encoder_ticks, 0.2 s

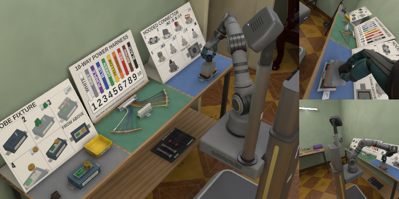R joints 27 26 -27 83 44 92 -120, 401 -227 117, 0 0 -100, 48 88 0, 29, tips 12 18 105, 18 59 106, 4 59 106. Torso joints 416. Base. Camera -548 1381 1372, 50 -58 -64, -77 -63 -2
2357,2341,1743,2995,2554,3091,678,29,12,18,105,18,59,106,4,59,106,416,0,0,2048

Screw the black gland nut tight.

2293,2199,1700,3180,2579,2847,922,12,14,34,101,18,50,103,4,55,104,416,0,0,2048
